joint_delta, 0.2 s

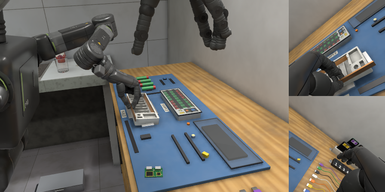R joints 150 66 -92 102 -83 97 -144, 445 -340 339, 0 0 -100, 100 0 0, 96, tips 15 -12 123, 21 106 124, 4 106 125, -13 107 122, -28 104 102. L joints 112 23 -98 132 58 -96 113, 413 33 59, 6 -1 -100, -100 -7 -6, 0, tips 15 -40 124, 24 -53 125, 6 -54 125, -10 -43 56, -22 -42 51. Torso joints 168. Base. Camera 330 -665 407, 17 90 -41, 98 -21 -5

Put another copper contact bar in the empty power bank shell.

R500499500500500500500500t500500500 L500486501488503500502500t503484494i498509496m500508496r500500500l501500500 B500500500
